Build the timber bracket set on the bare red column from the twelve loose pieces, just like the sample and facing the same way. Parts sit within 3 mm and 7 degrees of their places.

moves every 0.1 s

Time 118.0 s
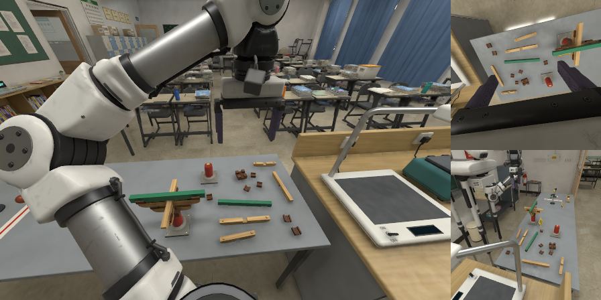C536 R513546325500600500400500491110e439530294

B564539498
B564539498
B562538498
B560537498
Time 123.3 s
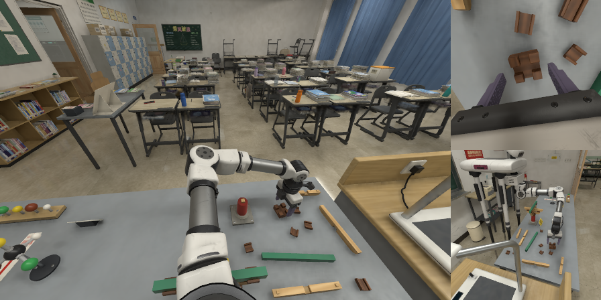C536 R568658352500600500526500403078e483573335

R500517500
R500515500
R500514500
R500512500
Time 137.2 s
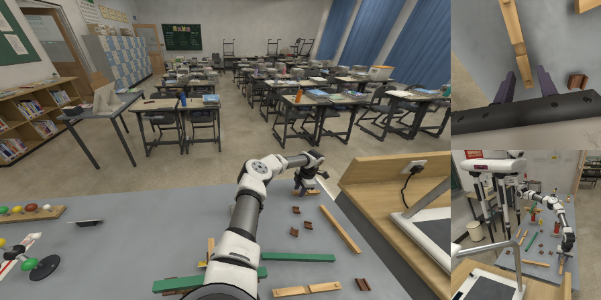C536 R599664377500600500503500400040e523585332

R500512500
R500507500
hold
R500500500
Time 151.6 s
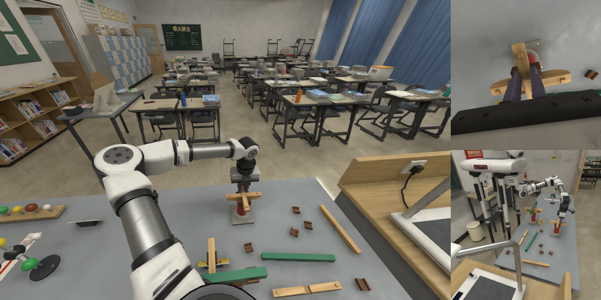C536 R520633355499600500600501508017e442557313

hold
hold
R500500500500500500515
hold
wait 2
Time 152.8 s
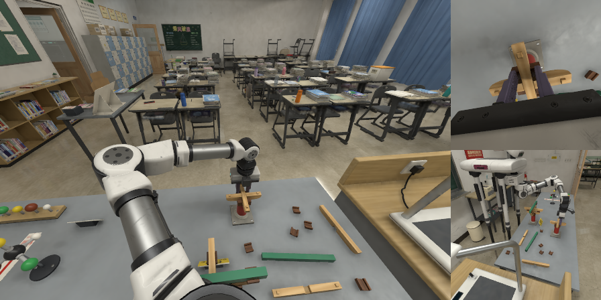C536 R520634355499600500600501508032e441556313

R500475492500509500500
R502475484499515500500
R505477477499518500500
R508482474500519500500
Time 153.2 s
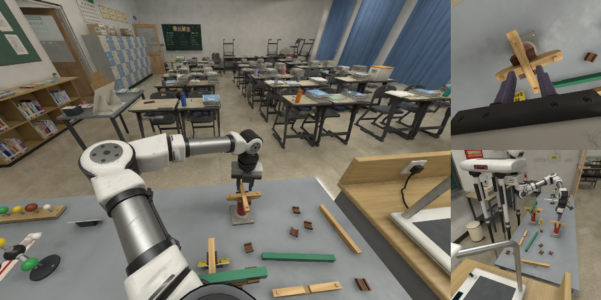C536 R520622350499600500599501489044e440552310

R514490472500519500500
R520497473500519500500
R524503474499519500500
R525507475499519500500
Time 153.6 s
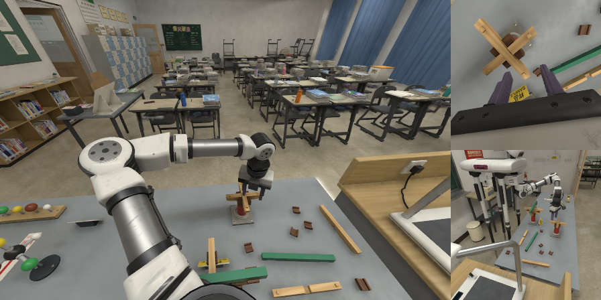C536 R527620339499600501593501463052e442551311

R523510476500519500500
R521512476500519500500
R516516474500519500500
R509519473500519500500
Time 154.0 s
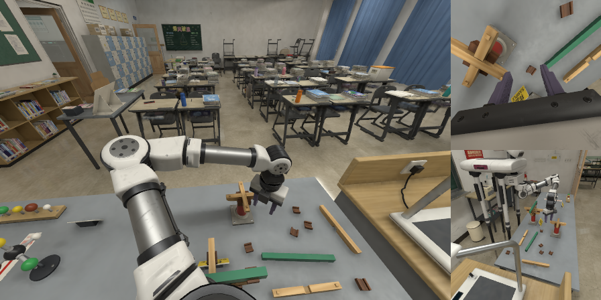C536 R536625328499600501579501439052e447553316

R498522475500519500500
R490523478499519499500
R483523481499519499500
R479523484500518500500
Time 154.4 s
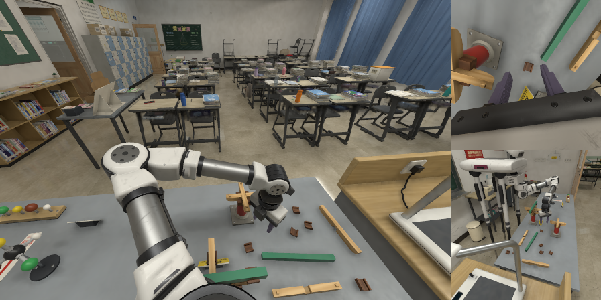C536 R533635319500600500560500420052e444558315

R479524485500518500500
R481526487500519500500
R484528489500519500500e487518492
R488529493500518501500
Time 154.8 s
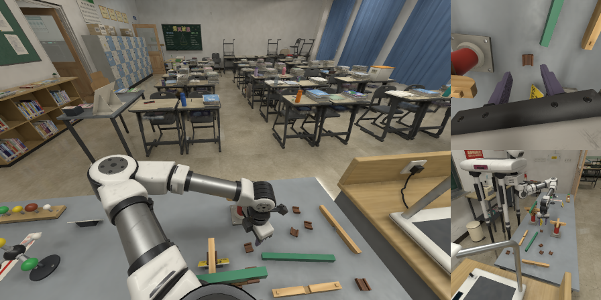C536 R525644314500600500539500408052e437564311

R494528496500515501500
R498525499500512500500
R500520500500507500500
R500515500
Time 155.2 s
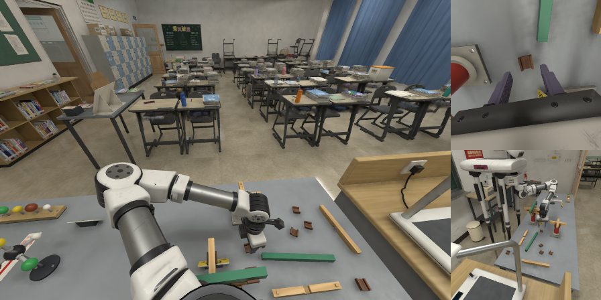C536 R523656312500600500520500402052e437570312

R500509500
hold
hold
hold
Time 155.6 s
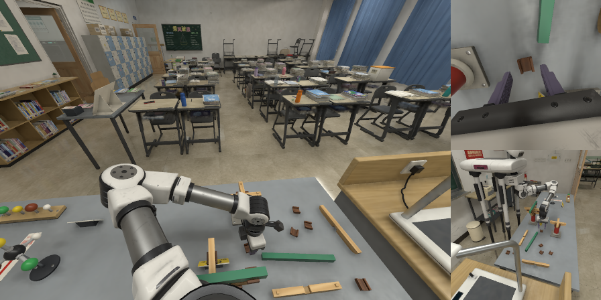C536 R523658312500600500519500402052e437571313

R500510500
R500519500
R501521499
R500517500
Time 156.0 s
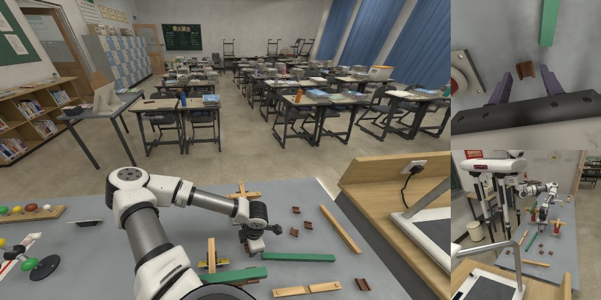C536 R523665312500600500519500402052e438575314

R500513500
R500510500
hold
R500502500
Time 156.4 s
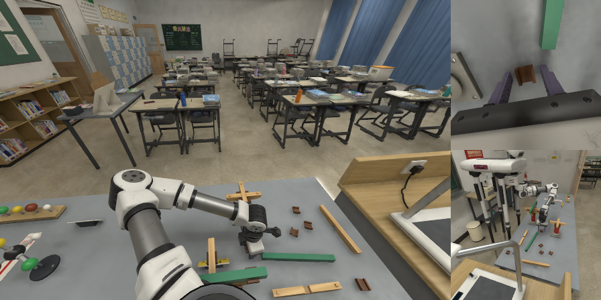C536 R523668312500600500519500402052e439577314

hold
R500500500500500500460
R500500500500500500460
R500500500500500500460
hold
R500500500500500500463
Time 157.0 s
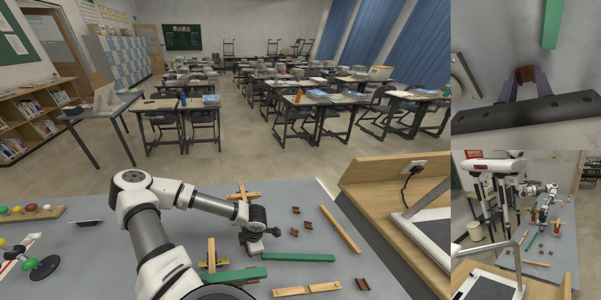C536 R523668312500600500519500402030e439577314

hold
hold
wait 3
R500487500
R500473500500502500500
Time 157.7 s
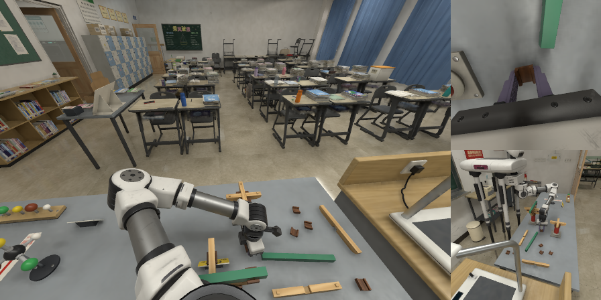C536 R523665312500600500519500402029e438576314

R500457500500506500500
R502449501500510500500
R511448507499509500500
R520452514499507500500
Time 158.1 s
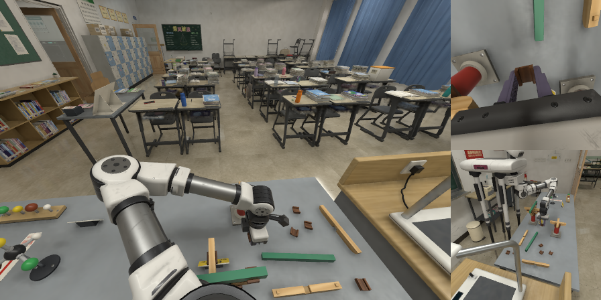C536 R525647313500600500509501400029e438564312

R528460523
R529465531
R522465538
R510464541500499500500
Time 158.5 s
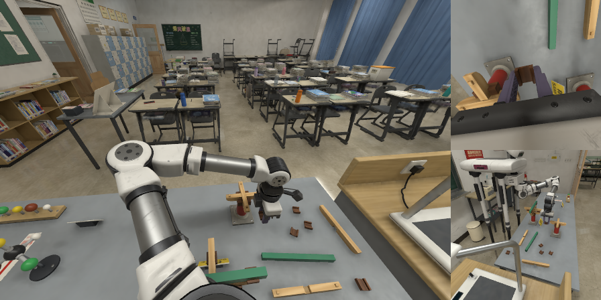C536 R536630327500600500506500400029e446557317

R500469545500498500500e504495501
R496477547500498500500
R495489545
R496497538
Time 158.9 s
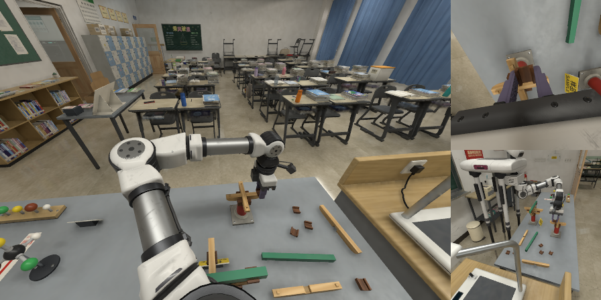C536 R535621344500600499508499400029e448556318

R498506525501500500500
R500510513
R501508505
hold
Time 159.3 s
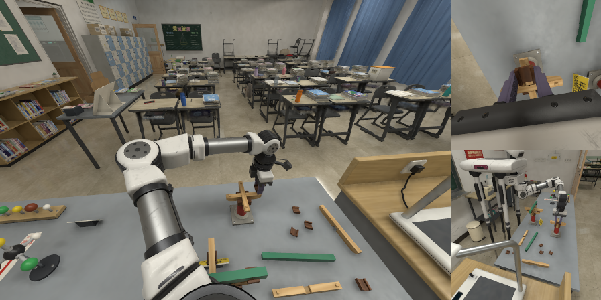C536 R535624351500600500508500400029e450558319

hold
hold
R501506501
R501511501
R501512501
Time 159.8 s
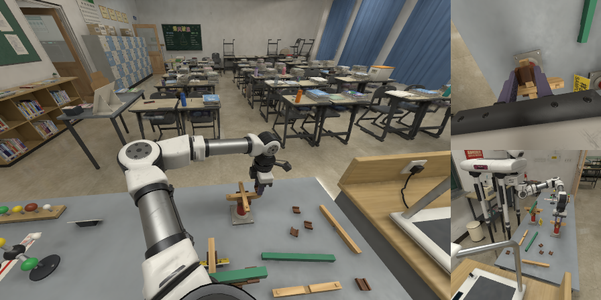C536 R535626351500600500508500400029e450559320

R500509501
R500507500
R499506500
hold
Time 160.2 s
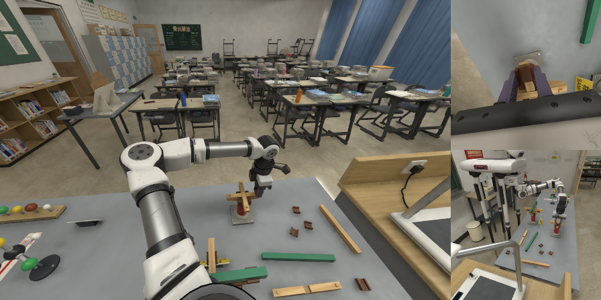C536 R535630351500600500508500400029e450560320

hold
hold
R500500500500500500515
hold
hold
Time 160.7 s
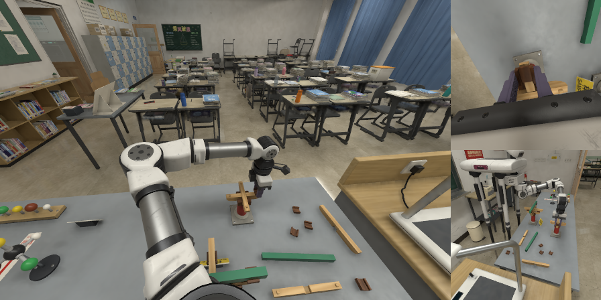C536 R535630351500600500508500400029e450560320

hold
hold
hold
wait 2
R500488500
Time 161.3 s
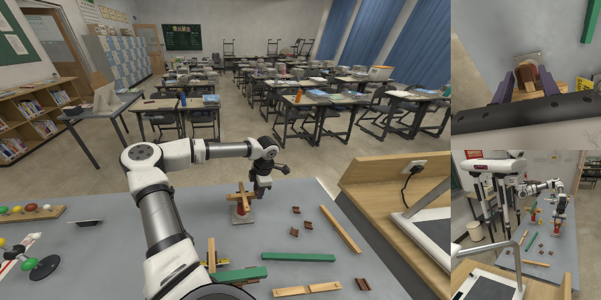C536 R535630351500600500508500400044e450560320

R501476500500500500508
R504468500500501500500
R510471500500503500500
R524486501500504500500
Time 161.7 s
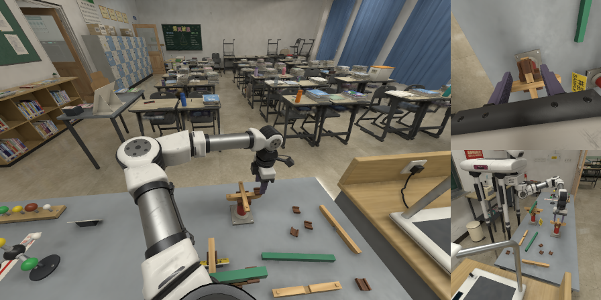C536 R537619351500600500506500400052e452555320

R538503502500504500500
R546518502500504500500
R548527503500504500500
R546532503500505500500
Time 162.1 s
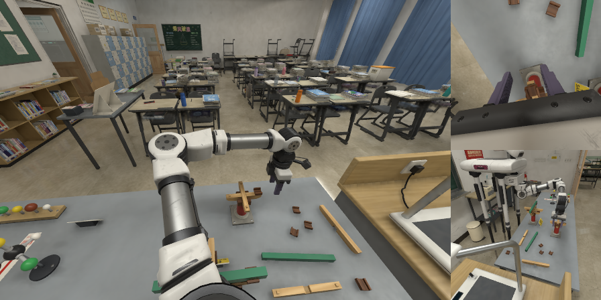C536 R554624352500600500501500400052e466558328

R544535502500505500500
R543537502500505500500
R542539502500504499500
R540539502501504499500
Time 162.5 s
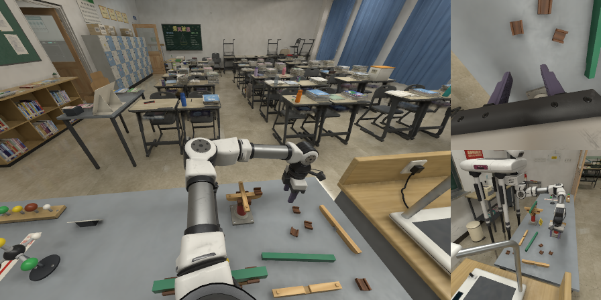C536 R572639353499600499494499400052e484567334

R538538502501504499500
R533534502501504500500
R526529501500504500500
R515523501
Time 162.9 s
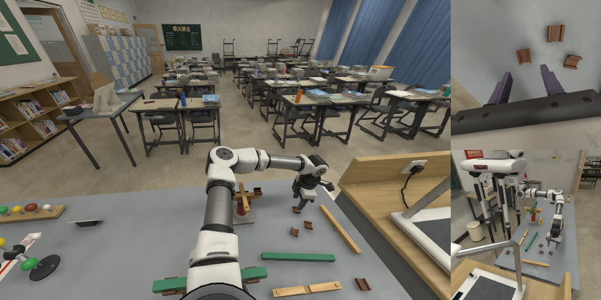C536 R585653353499600500488500401052e498575336

R507516501
R501509501
R500503500
hold
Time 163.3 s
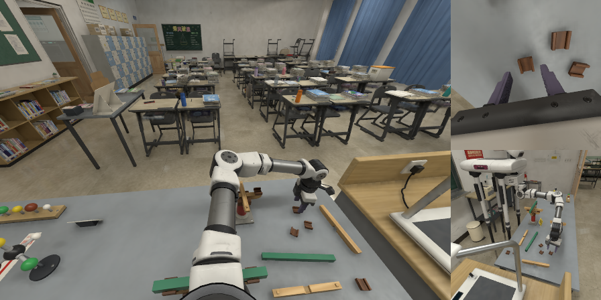C536 R587658353500600500487500401052e500578336

hold
R500510500500501500500
R500520499
R500522499
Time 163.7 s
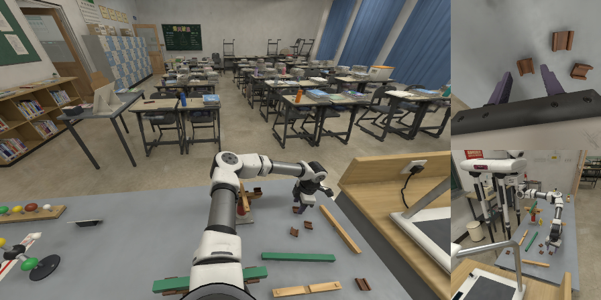C536 R587661353499600500486500401052e501580336

R500517500
R500513500
R501510499
R501506500
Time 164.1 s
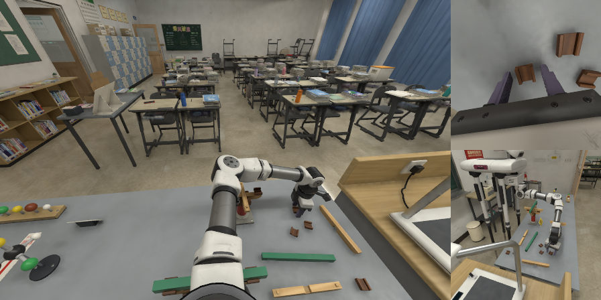C536 R587667353500600500486500401052e502583336

hold
hold
R500499500500500499460
R500499500500500500460
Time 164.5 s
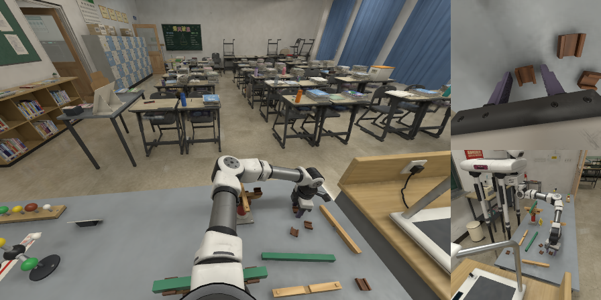C536 R587668353500600500486500401052e502584336

R499500500500500500460
R500500500500501500460
R500500500500500500470
hold
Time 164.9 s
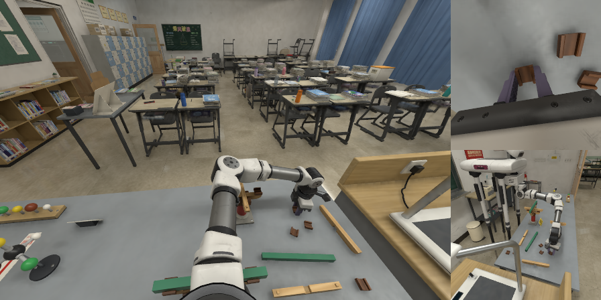C536 R587668353500600500486500401029e502584336

hold
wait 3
R500489500
R499476500
R496463500500499500500
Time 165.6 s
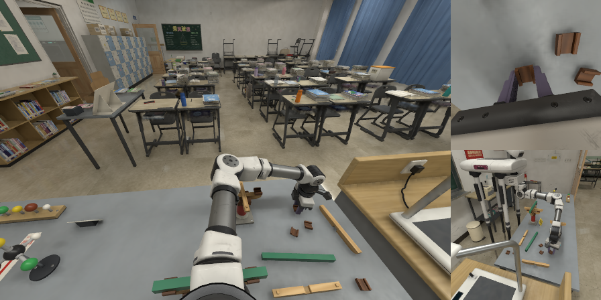C536 R587663353500600500486500401029e501581336

R490457499500498500500
R481455499500497500500
R472456499500497500500
R466458498500497500500
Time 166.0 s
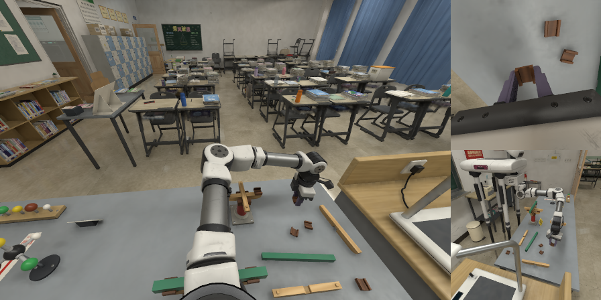C536 R580646353500600501490501401029e492571336

R463459497500497500500
R462462497499497500500
R460464498499497501500
R458467498499497501500
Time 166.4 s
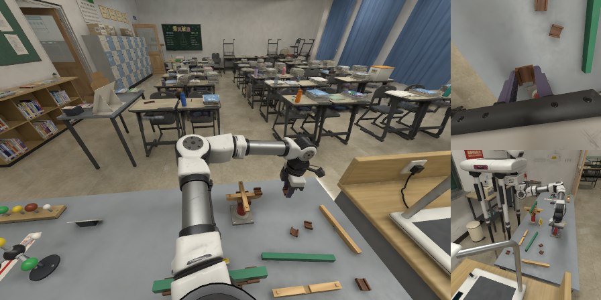C536 R566631352501600500494500400029e476561332

R456468497500497501500e459485483
R453472497500496500500
R451475497
R450479497499497500500
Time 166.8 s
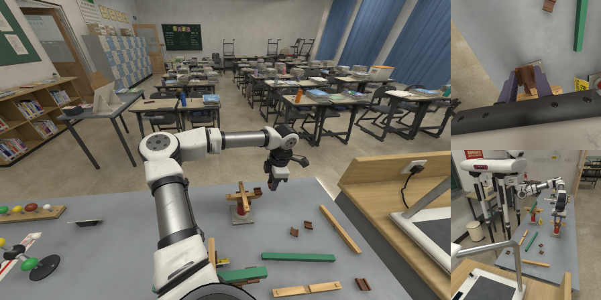C536 R545618351501600501499501400029e458555324

R449484497499497501500
R448491497500496501500
R447498497500497500500
R449508496500497500500
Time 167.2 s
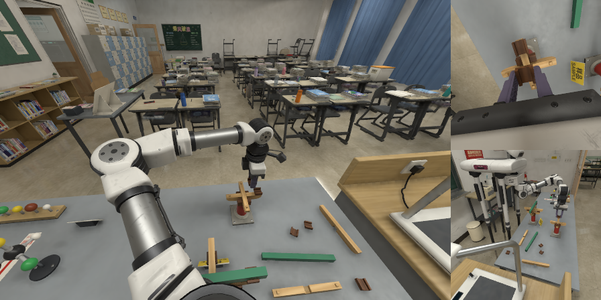C536 R527613350500600501503501400029e441553312

R453515497499497500500
R462520498500497501500
R471521499500498501500
R482518498
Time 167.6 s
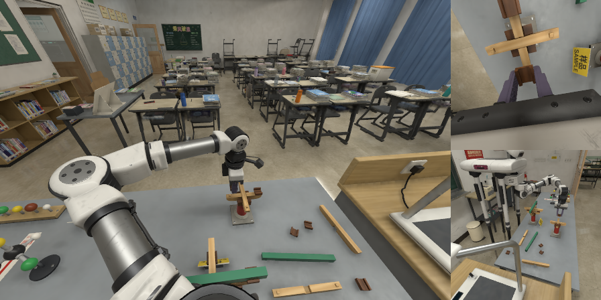C536 R508620349500600500507500400029e430558302

R490513499500499500500
R496507500
R499503500
hold
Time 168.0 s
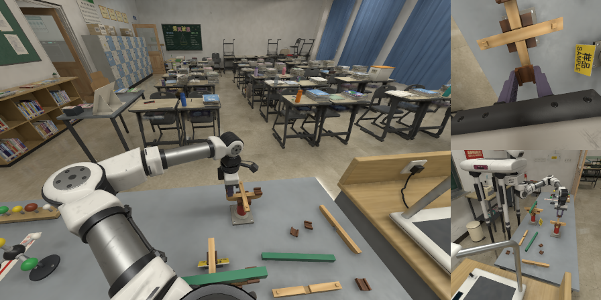C536 R505624349500600500508500400029e428559300

R500500500
R500501500
R500505500
R500510499499500501500
R500511499
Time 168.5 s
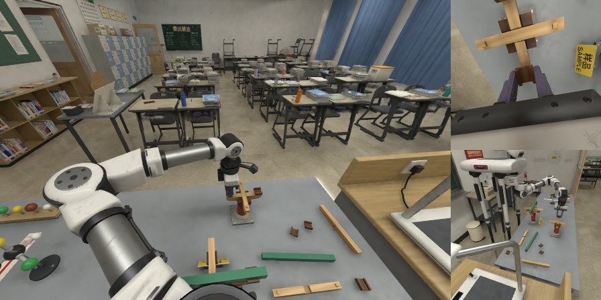C536 R505626348500600500508500400029e428560301

R500509500
R500507500
R501505500
R500503500
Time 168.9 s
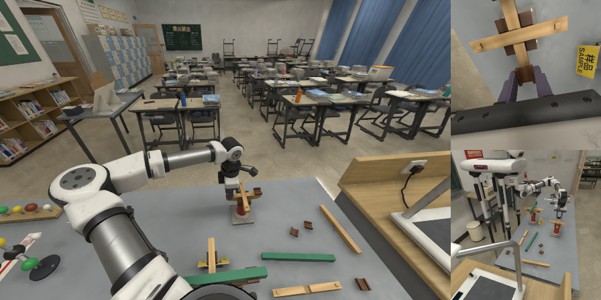C536 R505629348499600499508500400029e428562302

R500501500
hold
hold
R500500500500500500515
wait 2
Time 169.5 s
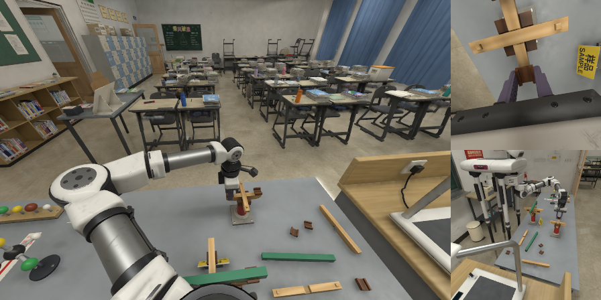C536 R505630348499600499508500400029e428562302

hold
hold
hold
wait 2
R500490500
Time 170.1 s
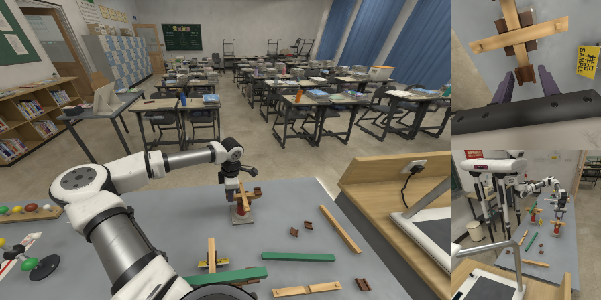C536 R505630348499600499508500400044e428562302

R502479499500498500508
R511473497500494500500
R523474493500491500500
R536477489500487500500
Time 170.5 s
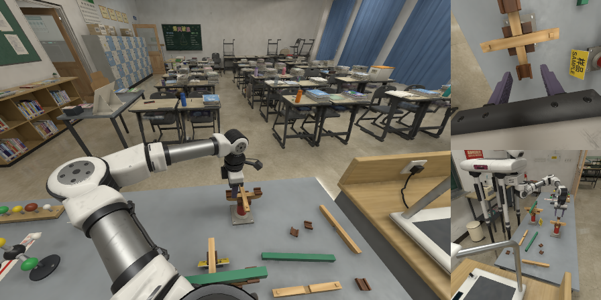C536 R510620347499600500515500401052e431556303

R544482485500485500500
R548490481500484500500
R550499479500484500500
R550509480500484499500
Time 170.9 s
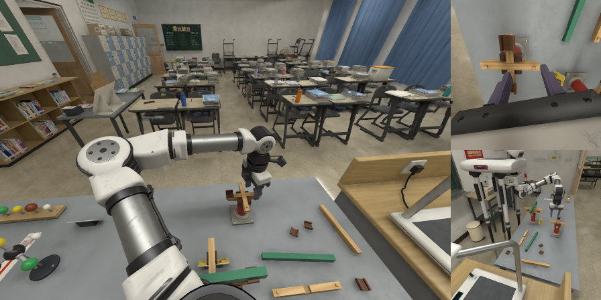C536 R528615340499600500537500407052e443549311

R549516481500484499500e535508529
R547522484500484499500e535521531
R546527487500483500500e539520530
R545530490500483500500
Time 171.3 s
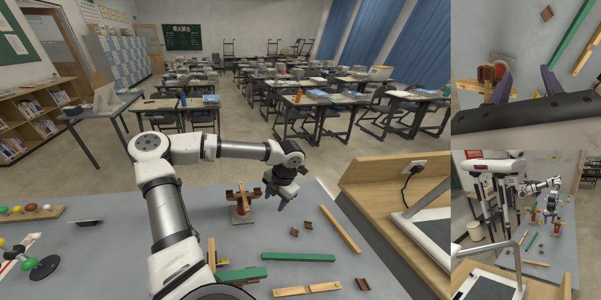C536 R548624333499600499557500418052e459554323

R545531491500484499500
R543533492501484499500
R541534493501484499500
R537537494500484499500
